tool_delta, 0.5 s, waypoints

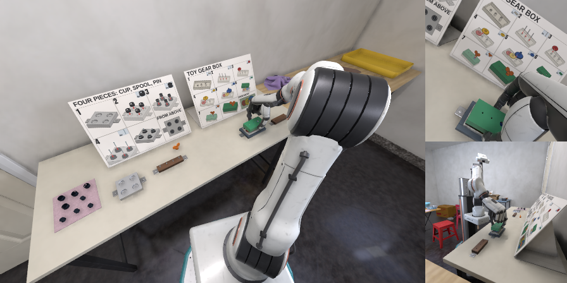R 220 562 628, -7 100 -5, -53 0 85, 31, tips 21 30 177, 21 102 178, 9 64 89, -15 61 80, -31 59 72. Base. Head -15 49. Camera 622, 0 75 66, 100 0 0

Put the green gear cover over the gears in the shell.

R499500504500500500485t500508499i502493498m500499501r500501500l501500500 B500500500
